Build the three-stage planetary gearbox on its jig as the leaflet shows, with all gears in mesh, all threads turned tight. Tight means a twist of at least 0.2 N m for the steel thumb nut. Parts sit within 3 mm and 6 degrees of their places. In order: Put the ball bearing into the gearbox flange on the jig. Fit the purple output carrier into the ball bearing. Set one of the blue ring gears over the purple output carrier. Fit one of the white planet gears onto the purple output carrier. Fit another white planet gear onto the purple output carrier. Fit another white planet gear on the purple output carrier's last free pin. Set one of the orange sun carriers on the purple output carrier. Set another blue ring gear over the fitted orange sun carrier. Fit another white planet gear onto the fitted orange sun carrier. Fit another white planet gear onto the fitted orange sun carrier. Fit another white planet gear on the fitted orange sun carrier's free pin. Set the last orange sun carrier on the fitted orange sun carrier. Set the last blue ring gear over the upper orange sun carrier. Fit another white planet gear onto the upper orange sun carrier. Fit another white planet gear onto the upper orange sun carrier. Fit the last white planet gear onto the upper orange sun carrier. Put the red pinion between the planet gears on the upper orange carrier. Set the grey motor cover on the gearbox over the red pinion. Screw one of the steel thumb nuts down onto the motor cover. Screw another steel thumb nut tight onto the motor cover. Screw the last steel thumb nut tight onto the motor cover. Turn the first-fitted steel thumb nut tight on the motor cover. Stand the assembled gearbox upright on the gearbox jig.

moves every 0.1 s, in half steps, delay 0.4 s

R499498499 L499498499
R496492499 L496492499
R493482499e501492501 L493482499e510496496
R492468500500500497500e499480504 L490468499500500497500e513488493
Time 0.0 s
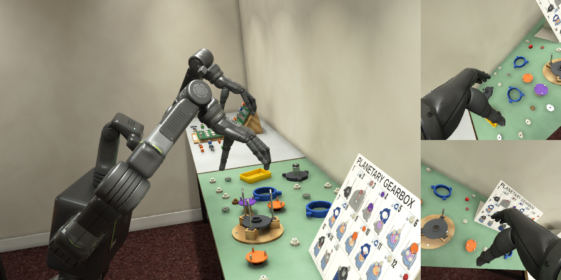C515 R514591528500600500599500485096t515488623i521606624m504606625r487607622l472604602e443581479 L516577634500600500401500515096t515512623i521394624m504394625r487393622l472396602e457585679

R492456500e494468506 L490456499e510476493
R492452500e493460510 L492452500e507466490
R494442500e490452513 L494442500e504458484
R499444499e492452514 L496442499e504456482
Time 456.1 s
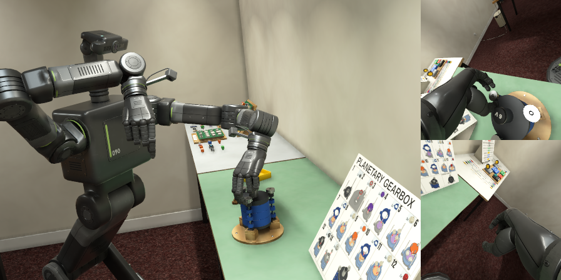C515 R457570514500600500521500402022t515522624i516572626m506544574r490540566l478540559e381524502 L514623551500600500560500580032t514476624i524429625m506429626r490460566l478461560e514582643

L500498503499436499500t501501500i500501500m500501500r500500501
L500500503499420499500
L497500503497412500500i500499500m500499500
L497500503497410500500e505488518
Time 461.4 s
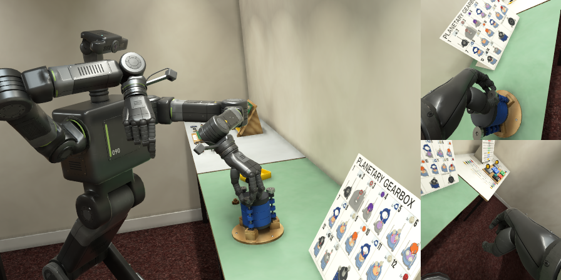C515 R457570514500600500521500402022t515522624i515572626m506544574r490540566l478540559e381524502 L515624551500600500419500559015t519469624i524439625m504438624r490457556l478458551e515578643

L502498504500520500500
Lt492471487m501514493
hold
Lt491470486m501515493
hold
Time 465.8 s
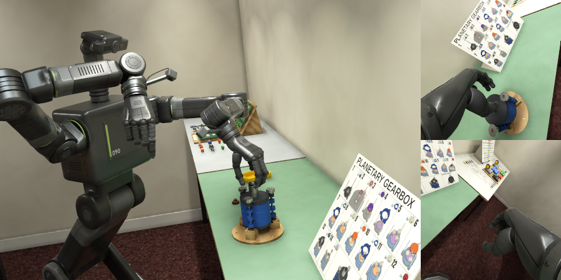C515 R457570514500600500521500402022t515522624i515572626m506544574r490540566l478540559e381524502 L518613553500600500419500558033t515478624i524429625m507429625r490459566l479461560e516571645

L537520530500440500500
L526530522500454500500e494506480
L513536512500468500500e494496480
L504528507501484499500e497496492
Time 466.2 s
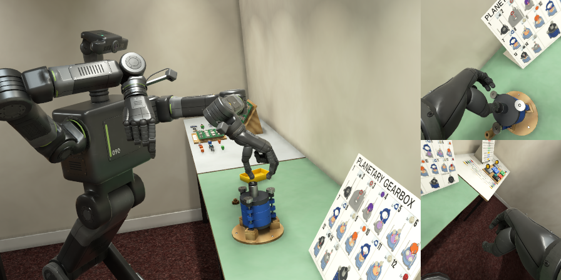C515 R457570514500600500521500402022t515522624i515572626m506544574r490540566l478540559e381524502 L527611560500600499400500508033t515478624i524429625m507429625r490459566l479461560e515569641

L499516504500494500500
hold
hold
hold
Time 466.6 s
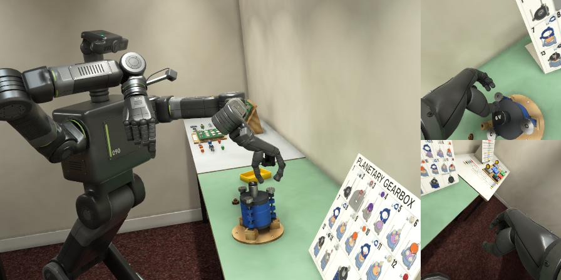C515 R457570514500600500521500402022t515522624i515572626m506544574r490540566l478540559e381524502 L533616564500600500403500474033t515478624i524429625m507429625r490459566l479461560e513570637

hold
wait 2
L501506501
L501514501
L501520501
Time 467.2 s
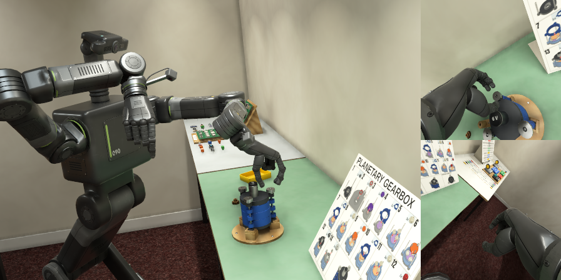C515 R457570514500600500521500402022t515522624i515572626m506544574r490540566l478540559e381524502 L533619565500600500404500471033t515478624i524429625m507429625r490459566l479461560e513570637

L500518503
L499518504t500500501
L497512503501500499500
hold
Lt500501500
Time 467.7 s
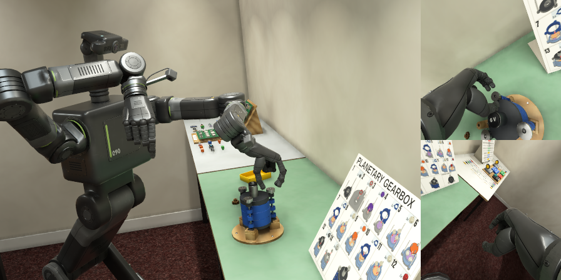C515 R457570514500600500521500402022t515522624i516572626m506544574r490540566l478540559e381524502 L534621564500600499404500471033t515477624i524429625m507429625r490459566l479461560e513571637

hold
hold
hold
hold
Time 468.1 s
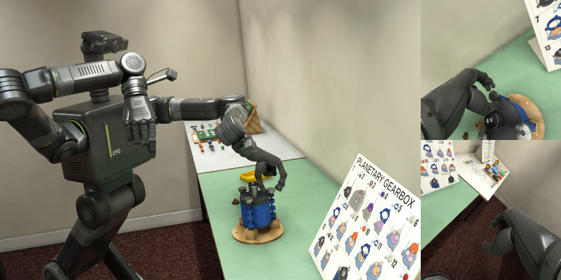C515 R457570514500600500521500402022t515522624i516572626m506544574r490540566l478540559e381524502 L534624565500600500404500471032t515476625i524429625m507429625r490459566l479461560e513573636

hold
L497500503500502500500t500495500i500504500m500505500
L497500503500504500500
L497500503499508499500i500504500m500505500
L500500503500510497500t500496500i500504500m500505500
L500498503500516500500t500495500i500504500m500505500
L500498503500524500500i500504500m500505500
L501498501499546499500t499500500i500505500m500501500
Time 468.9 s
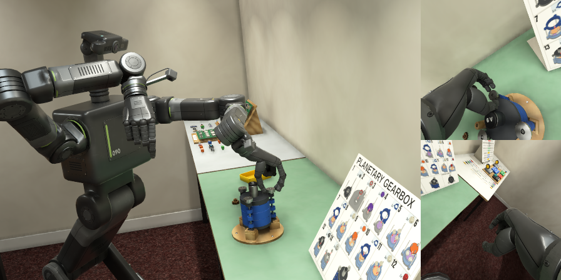C515 R457570514500600500521500402022t515522624i516572626m506544574r490540566l478540559e381524502 L533624565499600500404499472026t515473624i524432625m507433625r490459566l479461560e513573637

L501498501499568499500t500496499i500501500m500502499e515490559
L500498503500588500500t500490497i499501499m500504498r500500499l500500498
L499498504500602500500t501485496i499505498m500507497r500500497
L499498504499608501500t500486496l501500497e510500587
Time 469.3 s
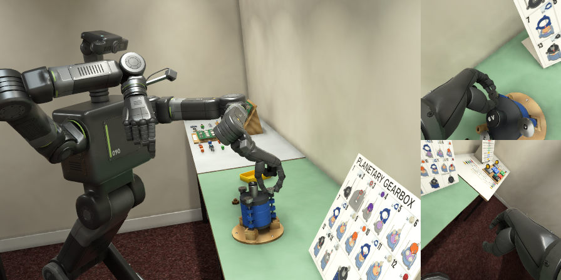C515 R457570514500600500521500402022t515522624i515572626m506544574r490540566l478540559e381524502 L533624565499600500401500483020t516471625i524436625m507437626r490459566l479461560e514573640

L500496503499608501500t499487496r500500497
L501496501497602500500t499489497r500500497l501500497e501496557
L500496500497594500500t499490497
L500494500497588500500r500500497l500500498
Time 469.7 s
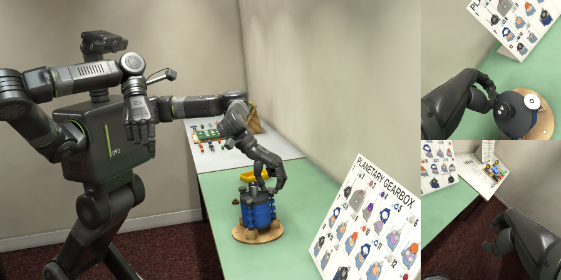C515 R457570514500600500521500402022t515522624i515572626m506544574r490540566l478540559e381524502 L533624564500600501408500540018t517470625i524437625m507437626r490460565l479461559e517572653

L500496500497586500500r500500497l500500498
L500496500497584500500t498492498i499502499m499504499l500500498
L500496500499588499500i499503499r500499498l500499498
L499496501500592500500e495544439
